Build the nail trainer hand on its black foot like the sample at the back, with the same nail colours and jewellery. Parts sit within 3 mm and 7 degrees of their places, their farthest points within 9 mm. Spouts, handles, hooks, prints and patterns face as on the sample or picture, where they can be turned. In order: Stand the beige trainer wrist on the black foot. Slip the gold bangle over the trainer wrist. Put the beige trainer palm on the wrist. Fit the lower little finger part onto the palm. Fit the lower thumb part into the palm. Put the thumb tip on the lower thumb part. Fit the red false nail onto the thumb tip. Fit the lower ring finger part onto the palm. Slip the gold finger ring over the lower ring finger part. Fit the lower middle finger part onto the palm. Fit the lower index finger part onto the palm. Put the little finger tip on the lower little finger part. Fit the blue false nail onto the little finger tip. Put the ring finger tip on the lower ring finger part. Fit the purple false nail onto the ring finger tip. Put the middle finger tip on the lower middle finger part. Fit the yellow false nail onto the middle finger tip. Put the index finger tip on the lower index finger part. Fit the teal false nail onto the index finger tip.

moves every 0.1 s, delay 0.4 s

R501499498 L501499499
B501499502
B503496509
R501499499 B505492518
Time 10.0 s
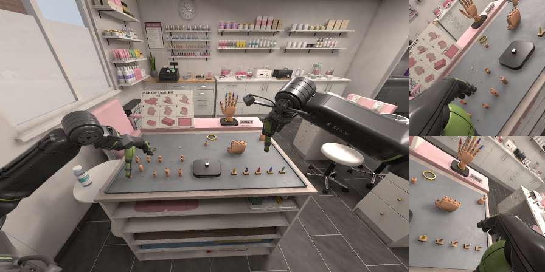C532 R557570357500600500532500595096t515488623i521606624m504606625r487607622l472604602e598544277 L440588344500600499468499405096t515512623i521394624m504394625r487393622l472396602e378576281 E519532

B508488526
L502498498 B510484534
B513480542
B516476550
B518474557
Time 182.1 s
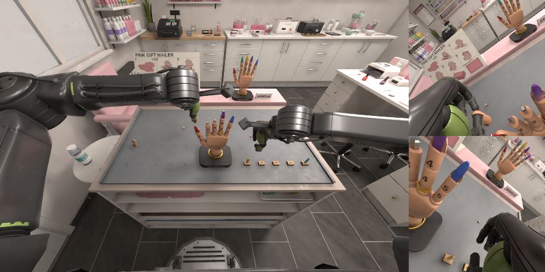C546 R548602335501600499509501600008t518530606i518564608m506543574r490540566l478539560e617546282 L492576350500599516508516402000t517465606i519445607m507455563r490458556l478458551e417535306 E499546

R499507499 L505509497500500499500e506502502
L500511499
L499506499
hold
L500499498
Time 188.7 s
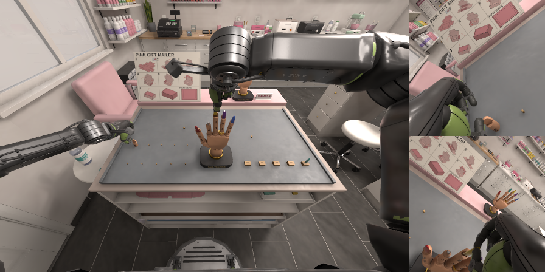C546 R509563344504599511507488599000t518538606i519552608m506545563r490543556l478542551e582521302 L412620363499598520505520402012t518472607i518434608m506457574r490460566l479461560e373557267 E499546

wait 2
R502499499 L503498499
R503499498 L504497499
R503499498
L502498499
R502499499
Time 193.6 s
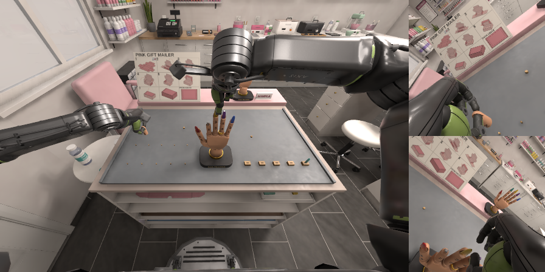C546 R512564344506599509505490599008t518530606i518564607m506543573r490541563l478540556e584522302 L437601359502598519505519402000t518466606i519446608m506456565r490458558l478459553e377552274 E499546

R546524494 L547477490499500498500t500496498m501500500e529485526
R545524495499500500500 L545477490499499498500t500497498m500501501l500500501
R546525495499501501500 L546478490m500501502r500500501
R546524495499501501500 L546478490499499499500
R546524494 L546478490499499498500e539482519
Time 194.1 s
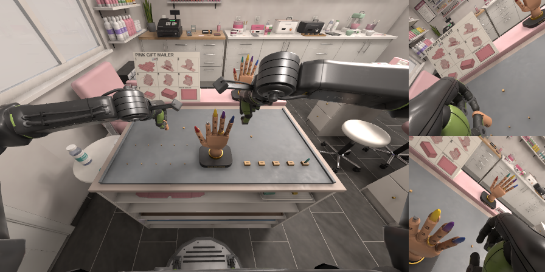C546 R535574342504600507506493600008t518531606i518564607m506544574r490540566l478539559e603530292 L462588353504598517507517402000t518466606i519446608m506455564r490458557l479459552e389545289 E499546

R545524494499500500500 L544478490499499498500
R545524494498500501500 L539480491
R545524495 L532484493499500499500
R544524495499501500500 L520492495
R544524495499501500500 L508501497500500499500
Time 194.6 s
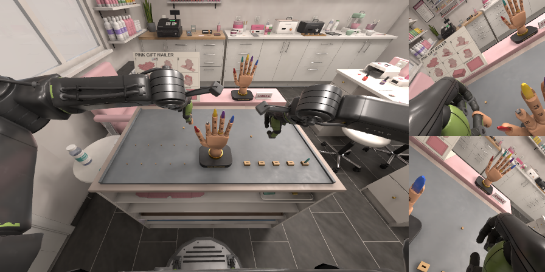C546 R560588340503600505507495600008t518531606i518564607m506544574r490540566l478540559e621542274 L488576348506599516510515402000t518466606i519446608m506456565r490458558l478459553e408536302 E499546

R544523496499500501500 L501503498
R544523495499500501500 L499501499
R545524494
R543524495499501501500
R538521496
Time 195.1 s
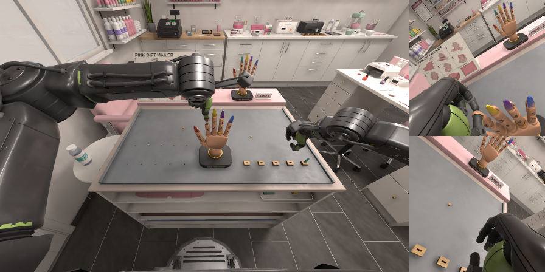C546 R585602337502600502507498600008t518531606i518564607m506544574r490540566l478540559e630551253 L500572346507599515510514401000t518466606i519446608m506456565r490458558l478459553e422532307 E499546

R532517496 L499499499
R520513497
R509512498499500500500
R501507499
hold
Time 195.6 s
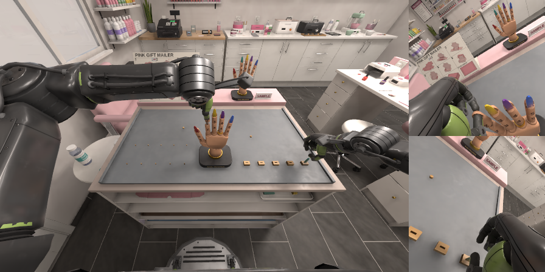C546 R609616335500600500508500600008t518531606i518564607m506544574r490540566l478540559e632554240 L501572346508599515510514401000t518466606i519446608m506456565r490458558l478459553e422532307 E499546

hold
hold
hold
hold
R497498500 L497499499
hold
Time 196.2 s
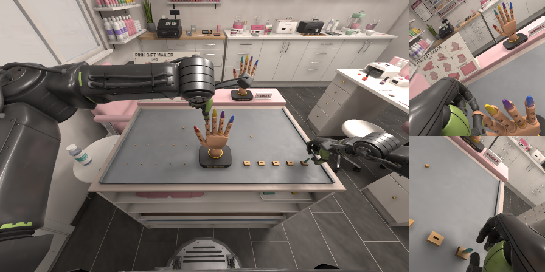C546 R613620335500600499508501600008t518531606i518564607m506544574r490540566l478540559e632554239 L501572346508599515510514401000t518466606i519446608m506456565r490458558l478459553e422532307 E499546

R498498499
hold
R499498499 L499499498
R499499499t500505500i500496501 L499500498
R499505499501501499500 L498501500501497500500
R499511499i500495500 L498503501501496500500
R499512500i501495500 L499505500501497500500
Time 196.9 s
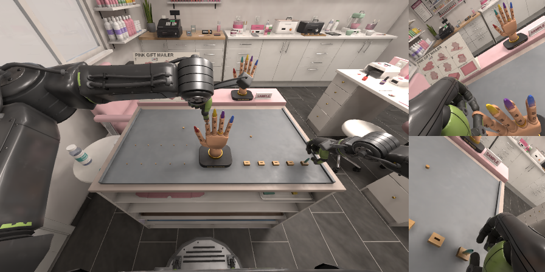C546 R612620335500600499508501600008t518531606i518564607m506544574r490540566l478540559e632554239 L500572346508599515510514401000t518466606i519446608m506456565r490458558l478459553e422532307 E499546

R500510499i501495500 L500506499
R499505499t500501500i501495500 L500507499
R499500499t500497500i501495500 L500508499
Rt500500499i500498499 L500510498500501500500
Rt501507496i501493495m500500498r500501498l501500498 L501511499500502501500t501496499i501505497
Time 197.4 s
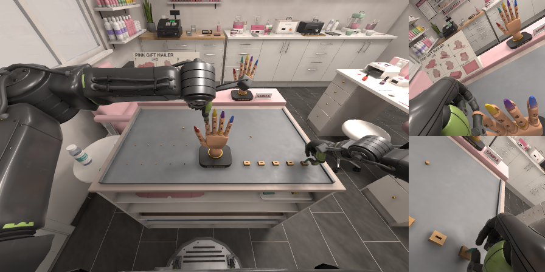C546 R612624335500600500509500600001t518535606i518558608m506544574r490540566l478540559e632555241 L500574346507598516514515402000t518466606i519446608m506456565r490458558l478459553e423533307 E499546

Rt500504500i500498499m500500501r500501500l501500500 L500511499i501506497m500499499r500500499l500500499
Rt500500501i500499500m500500501r500500501 L500512499499501500500t501495499i501507497m500499498
Rt500506497i501493496m500500499r500500499l500500499 L500512499t501495499i502508497r500499498
Rt502514491i503486490m500500497r500500497l500500497 L500511499t501494498i502509496l500499499
Rt502517489i504483487 L499505500m500500499e501498500
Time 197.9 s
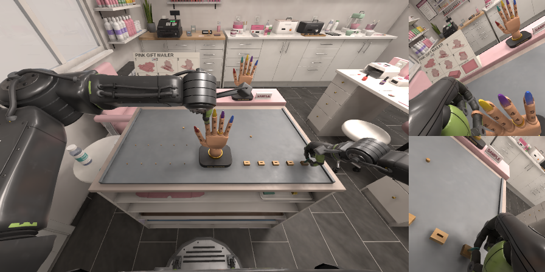C546 R613626335500600500509500600000t518536605i519553607m506544574r490540566l479540559e632555241 L501577347507598517513516402000t517465605i519445608m506456565r490458558l478459553e423535308 E499546

Rm500500497r500500497l500500498 L498499500
Rt502517490i504482487m500500497r500500497l501501498 L498498500t501495499
Rm500500497l501501498
Rm500500497r500500497l500501498
Rm500500497l500500498
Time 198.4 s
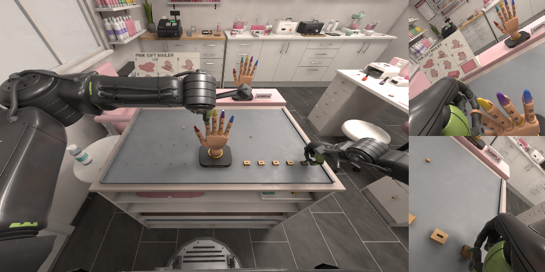C546 R613626336500600500508500600000t518538605i519553608m507544572r490540563l479540557e632555242 L501578346507598516512515402000t517464604i520444608m506455563r490457556l478458551e423535308 E499546

R499498499i504482486m500500497r500501497l500500498 Lt501495498i500506497
R499491499 L499499499t500498499i500502499
R498482499m500500497l500501498 L499498499t500501500i500499500
R497469498m500501498r499501498 Lt500504502i500497500
R495459498 L498497498t500506502i500495500
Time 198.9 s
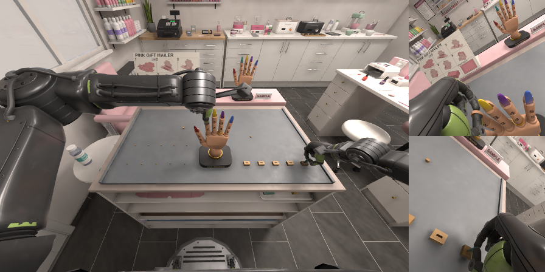C546 R612626335500600500509500600000t518538606i519552608m507544567r490540559l479541554e632555241 L500578346507598516512515402000t517465605i520445609m506455563r490457556l478458551e423535308 E499546

R489456498501500499500 Lt500507500i499492499m500501505r500502503l501502503
R481458497 L499497499t501505500i499495499m500500506r500501503l500501503
R473463496 L499490500t501499499m500500506r500502507l500501504
R466467495501500499500 L496483499i499500500m500500506r500500504l500501502
R459472493 L488479498500501500500t500497500m500501505r500500504l501502504
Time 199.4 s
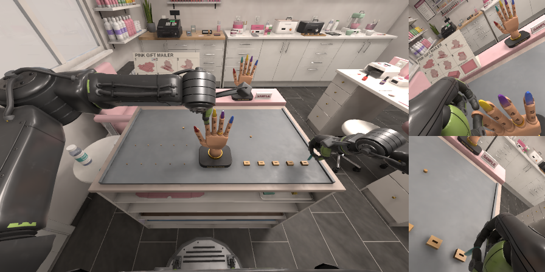C546 R612614335500600500509500600000t518538606i519552608m507544563r490542556l478542551e632554238 L500577346507598516512515402004t517468606i520442609m506455563r490457556l478458551e422534308 E499546

R453475492501500499500 L477480496499501501500m500501504r500500502
R452477493502500499500 L463489495498501501500r500500502l501501503
R451477493502500499500e495487530 L452500495497502501500e458504482
R451477493501500499500e492482535 L447505494496503502500r500501501l500500502e454506477
R451476494501500499500e488480539 L447505494496503502500r500501501e457509475
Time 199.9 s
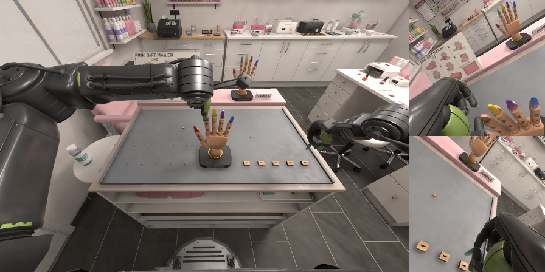C546 R596595333502600502509498600000t518538606i519552608m507545563r490542556l478542551e632553241 L498571346507599516512515402008t518470606i518437608m506456572r490459563l478460556e420532306 E499546

R452479496501500499500e483479543 L449505494496502501500e459511472
R452479499501500499500 L448505494496502502500e460511469
R452481502501500499500 L448504493497502502500e464511467
R452482504501500499500 L449504493497502502500
R451482506502500499500 L449505494496502502500
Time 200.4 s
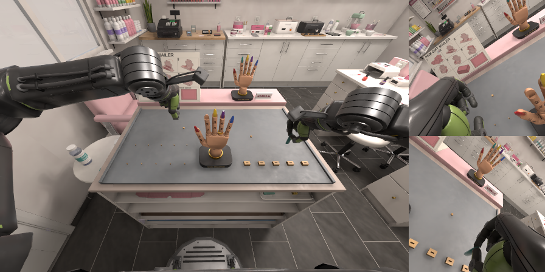C546 R570582329505600505509494599000t518538606i519552608m507545563r490542556l478542551e629545259 L474570344505599510507510401007t518469606i518437608m506457574r490459565l478461560e399534296 E499546

R451483509502500499500 L451505494496502502500
R451485511501500499500 L457504495497502501500
R451485512502500499500 L466504496498502501500
R452485513502500499500 L480506497
R453485513502500499500 L493507498
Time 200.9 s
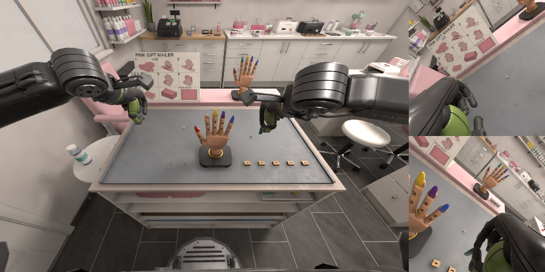C546 R543572331507599508509491599000t518538606i519552608m507545563r490542556l478542551e612532284 L445573340502600503503503400007t518469606i518437608m506457574r490460566l478461560e379540277 E499546

R453485512502500499500 L499505498
R456487511
R468497508501499500500i504481485m500501499r500501500
R483507505502499500500
R495512502 L503498499
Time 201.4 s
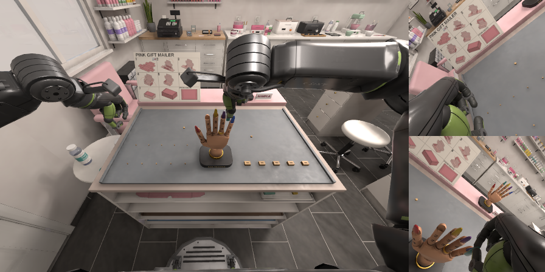C546 R516564339510599511509489599000t518538606i519552608m507545563r490542556l478542551e587522300 L430577339501600499501499400007t518469606i518437608m506457574r490460566l478461560e372545266 E499546

R501512500
R502507499500500500500
hold
R501499498
hold
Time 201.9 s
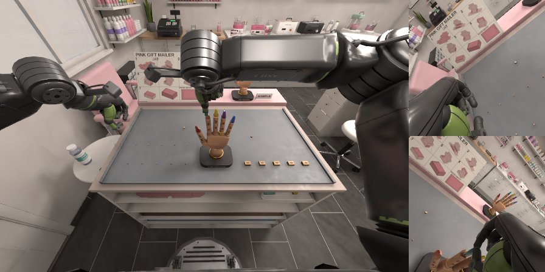C546 R501564343511599513509486599000t518538606i519552608m507546563r490543556l478542551e572521305 L430578338501600499501499400007t518469606i518437608m506457574r490460566l478461560e373545266 E499546

hold
hold
R502499499 L502499499
R503500499 L503499500
R503500499
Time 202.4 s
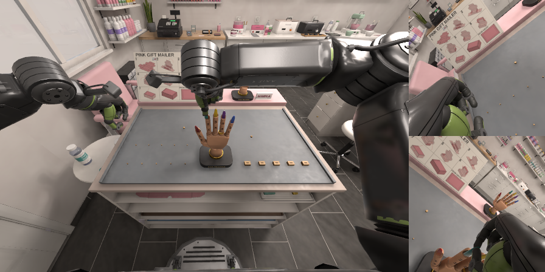C546 R501566343511599513509486599000t518538606i519552609m507546563r490543556l478542551e571522306 L430578338501600499501499400007t518469606i518437608m506457574r490460566l478461560e372545265 E499546

L502498499
hold
hold
R502500501499499500500
R502500503498497499500 L501499499
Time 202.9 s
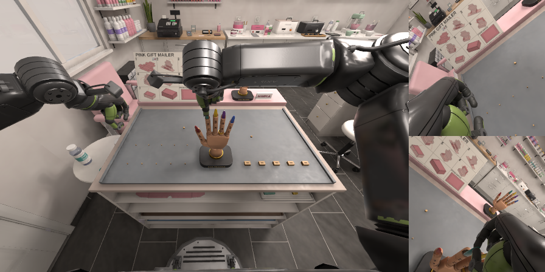C546 R502566343511599513509486599000t518538606i519552609m507546563r490543556l478542551e572522306 L431578339500600499501499400007t518469606i518437608m506457574r490460566l478461560e373545266 E499546

R502500502t502516491i504482484
hold
R501499499
hold
hold
hold
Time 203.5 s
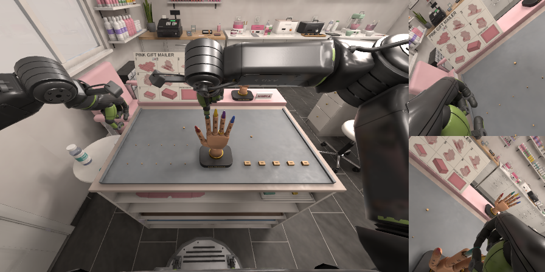C546 R502567344511599511506488599000t518538606i519552608m507546563r490543556l478542551e572523306 L431577339500600499501499400007t518469606i518437608m506457574r490460566l478461560e373545266 E499546

hold
R500499499
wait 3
R502500499
R503501499500499501500
R502502499
R502503499
R502505499
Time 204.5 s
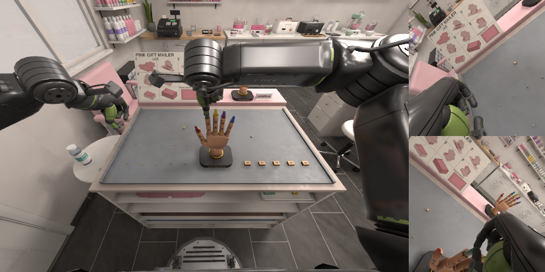C546 R502567344511599511506488599000t518538606i519552608m507546563r490543556l478542551e572523306 L431578339500600499501499400007t518469606i518437608m506457574r490460566l478461560e373545266 E499546

R502506499
R501506499
R502507499
R503510498500501500500
R503512498
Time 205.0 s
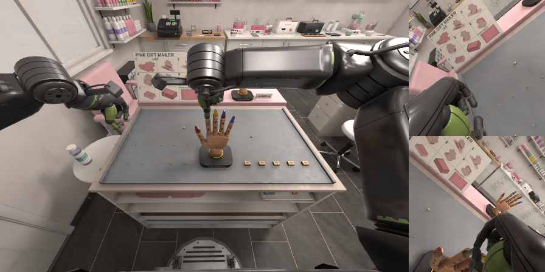C546 R502569345511599511505488599000t518538606i519552608m507546563r490543556l478542551e573524306 L431577339500600499501499400007t518469606i518437608m506457574r490460566l478461560e373545266 E499546

R503509499
hold
R502501499
R502499498t504518489i504483487
R502498499
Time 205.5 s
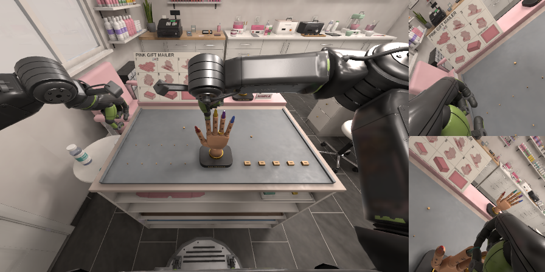C546 R503572345510599512506488599000t517538606i519552607m507546563r490543556l478542551e574526307 L431577339500600500501500400007t518469606i518437608m506457574r490460566l478461560e373545266 E499546

hold
hold
R501498498t503514492i503487490 L506501500499503499500t499506500i499494500
Rt501505498i501495497 L511505502498506498500t498517503i497483503
R501497499t500499500i500501500 L518510505497510497500t498518511i497475515e504501509
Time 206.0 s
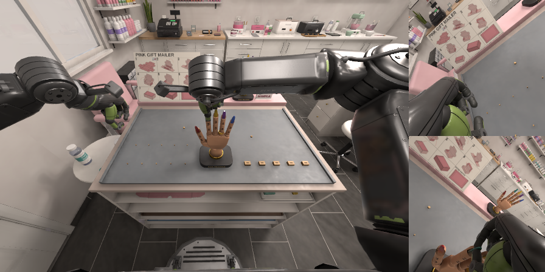C546 R503572345511599511506488599000t516537607i519551607m507546563r490543556l478542551e574526307 L431578339500600499501499400007t518469606i518437608m506457574r490460566l478461560e373545266 E499546

Rt500496500i500503500 L525514507496513495500t499523517i498466516e506500512
R501497499t500494501i499505500e499496499 L529516508496515494500t500527513i500475510e508504515
R501496499t499483499i497520500m500499505r500500503l500500503 L530517509496516494500t502522506
R500490499t498482500i497522500m500499506r500499504l500499503 L530517509496516494500t500512501
R501485499t499487500i498518500m500500506r500498507l501498506 L530518509496516493500t499504500
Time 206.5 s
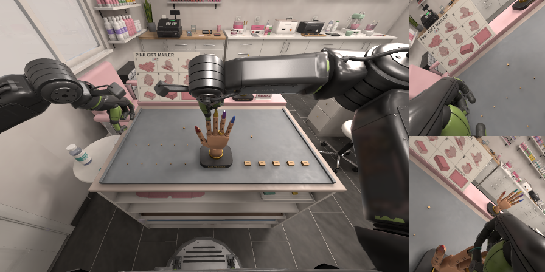C546 R503572344511599511506488599000t516537607i519551607m507546562r490543556l478542551e574525307 L435580340503600496492497400029t516483610i515421614m506457574r490460566l478461560e374546268 E499546

R508480498500500501500t500495500m499500506 L530518509496516493500
R518480497499500502500m499499505r500501503l500500503 L530518509496516494500
R534488496498499502500t501500499m500499504r500500502l500500502 L532517509495517494500
R547496496498498502500r500500502 L532517509495517493500
R553501496498498502500m500500501 L531518509496516493500
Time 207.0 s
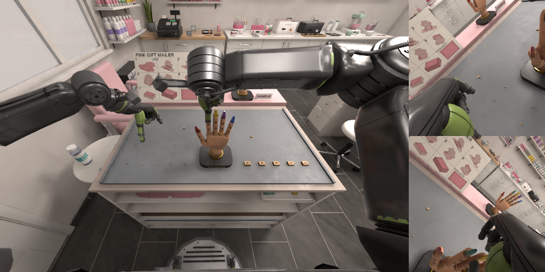C546 R503568344511599511506488599027t515518607i516574607m507545568r490541560l478540555e573523305 L451591345512598485461491408069t516510624i515396624m506457574r490460566l478461560e379549279 E499546

R552502496497499502500m500500501l500500501 L530517509496516494500e527515523
R550501496497499502500r500499501 L530517508496516494500e531514524
R551501496498498502500l501499501 L530518509496516494500
R551501495498498502500 L529519509496516494500
R551501495498498502500 L530517510496516493500
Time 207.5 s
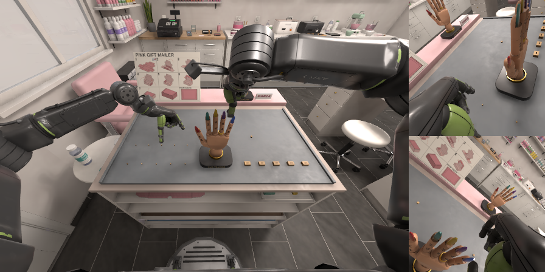C546 R522563343507599509504491600028t516517607i516576607m506544574r490541565l478540559e593525297 L468601350518594471433490426069t515510624i515396624m506457574r490460566l478461560e391558292 E499546

R551501495497499501500 L530519509496516494500
R548501496497499501500 L529518508496516494500
R540501497498499502500 L523518504497512495500
R531502497499499502500 L518518499498508497500
R517504497 L510515496
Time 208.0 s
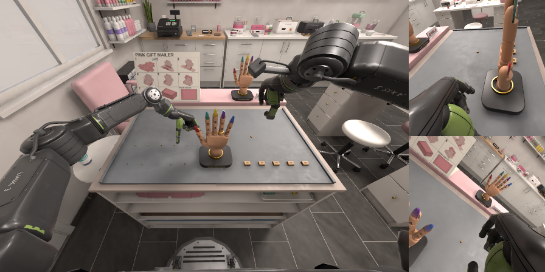C546 R550565341503600504501496600028t516517607i516576607m506544574r490540566l479539560e616534280 L485611355518588457413494451069t515510624i515396624m506457574r490460566l478461560e411567304 E499546

R506506498 L505511494
R500504499 L501505496
hold
hold
hold
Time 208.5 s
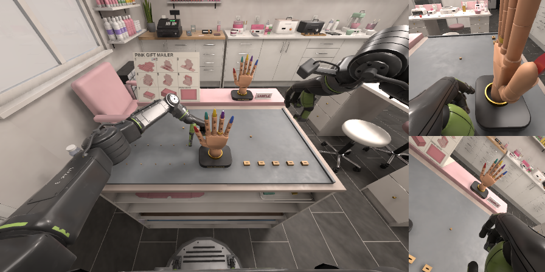C546 R569567339499600501499499600028t516517607i516576607m506544574r490540566l479539560e625541266 L497621356515584448405498470069t515510624i515396624m506457574r490460566l478461560e432573309 E499546

hold
hold
R497499499 L497499499
hold
L498499498
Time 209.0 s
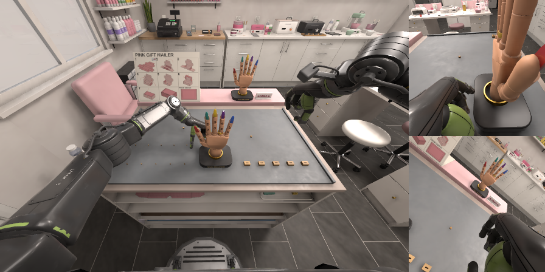C546 R570568339500600501499499600028t516517607i516576607m506544574r490540566l479539560e626542265 L498622355515585449405498470069t515510624i515396624m506457574r490460566l478461560e433574309 E499546

R498498499
hold
hold
L500501495
L502503490
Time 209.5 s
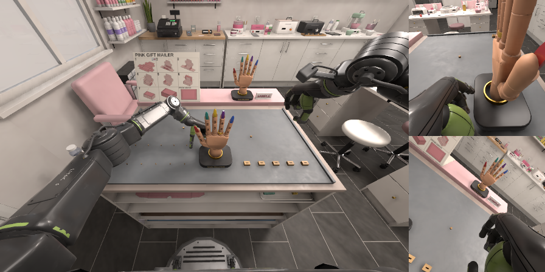C546 R570568340500600501499499600028t516517607i516576607m506544574r490540566l479539560e625542266 L497622355515585449405498470069t515510624i515396624m506457574r490460566l478461560e432574309 E499546

R499499498 L502503489
L501502489e491500498
L500501491
L499499494
L500499496
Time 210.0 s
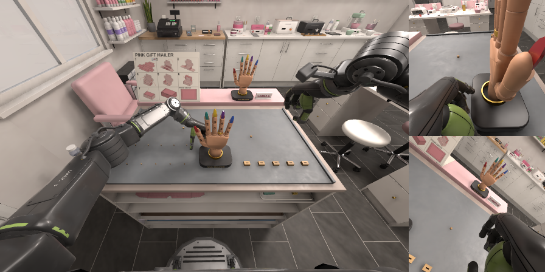C546 R569568340500600501499499600028t516517607i516576607m506544574r490540566l479539560e625542266 L498623353515585449405498470069t515510624i515396624m506457574r490460566l478461560e430575308 E499546

L499499498
hold
hold
L497495505
L494490512
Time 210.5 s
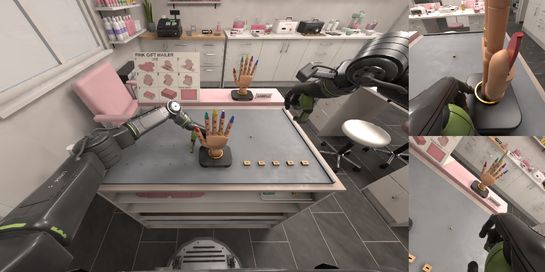C546 R570568339500600501499499600028t516517607i516576607m506544574r490540566l479539560e625542266 L499624350515585449405498470069t515510624i515396624m506457574r490460566l478461560e426575308 E499546

L489484516502497501500
L483481514503493503500
L475479507505489505500
L471477498507486506500
L469477494508485507500
L471477494507485506500e459479484
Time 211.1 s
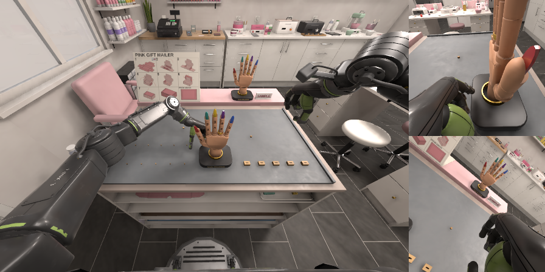C546 R569568339500600501499499600028t516517607i516576607m506544574r490540566l479539560e625542266 L496620355515585450405498468069t515510624i515396624m506457574r490460566l478461560e428573309 E499546

L473477495507485506500e465477484
Re499496500 L472478496507485507500e469478483
L471478496507484507500
L471477495507484507500
L472478495507485507500
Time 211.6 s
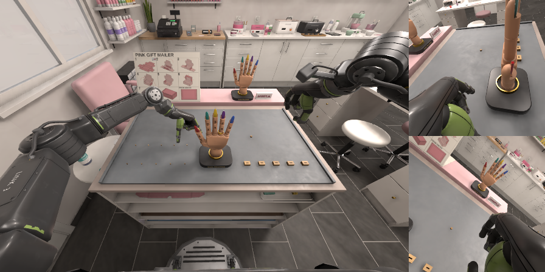C546 R570568339500600501499499600028t516517607i516576607m506544574r490540566l479539560e626542266 L482609356516592465417493444069t515510624i515396624m506457574r490460566l478461560e406564302 E499546

L472478496507485507500
L473478496507485506500
L473479496506485506500
L476482496505487506500
L481485496505490505500
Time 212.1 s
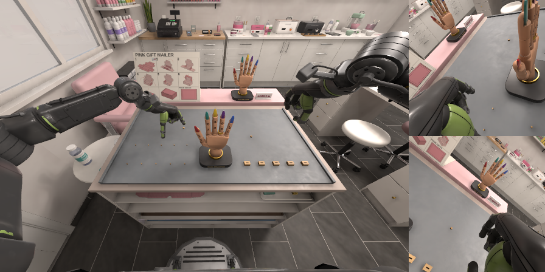C546 R570568340500600501499499600028t516517607i516576607m506544574r490540566l479539560e626541265 L466598355511598483439493421069t515510624i515396624m506457574r490460566l478461560e390552292 E499546

L486489497504493504500e495492493
L491492498502495503500e498491496
Le500495499
hold
hold
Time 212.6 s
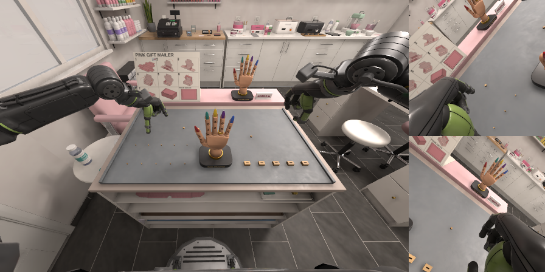C546 R570568340500600501499499600028t516517607i516576607m506544574r490540566l479539560e626541266 L452588354502600496461498408069t515510624i515396624m506457574r490460566l478461560e383546284 E499546

L500499499
hold
hold
hold
hold
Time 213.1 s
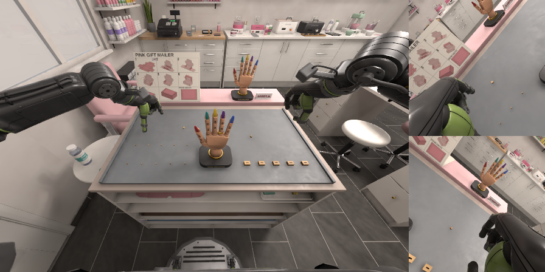C546 R570568340500600501499499600028t516517607i516576607m506544574r490540566l479539560e626541265 L450586354500600498466498406069t515510624i515396624m506457574r490460566l478461560e382544283 E499546

hold
hold
hold
hold
hold
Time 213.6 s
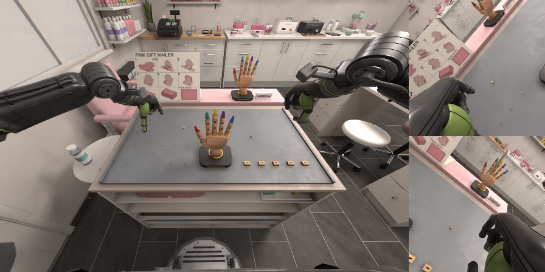C546 R570568340500600501499499600028t516517607i516576607m506544574r490540566l479539560e626541265 L450586354500600498466498406069t515510624i515396624m506457574r490460566l478461560e382544283 E499546

done
